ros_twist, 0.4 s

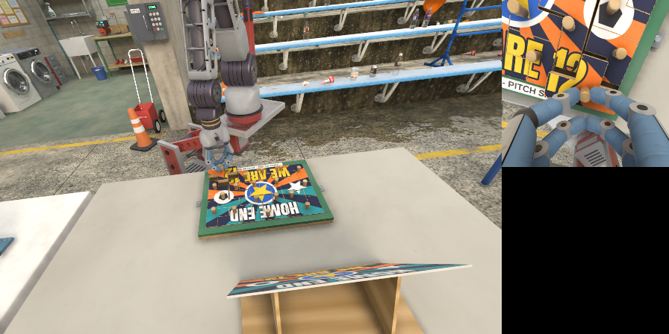R 396 -319 872, 1 0 -100, -53 -85 -1, 8, tips 18 -12 146, 18 12 146, -18 6 143, -18 -6 143. Base. Camera 872 -768 1335, -48 63 -61, 83 55 -8

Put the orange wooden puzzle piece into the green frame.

twist: {linear: {x: 0.001, y: 0.000, z: -0.006}, angular: {x: 0.00, y: 0.00, z: 0.00}}
gripper: {position: 0.000}
thumb: {thumb_x: 0.000, thumb_y: 0.000, thumb_z: 0.000}
index: {index_x: 0.000, index_y: 0.000, index_z: 0.000}
middle: {middle_x: 0.000, middle_y: 0.000, middle_z: 0.000}
ring: {ring_x: 0.000, ring_y: 0.000, ring_z: 0.000}
cmd_vel: {linear: {x: 0.000, y: 0.000}, angular: {z: 0.000}}
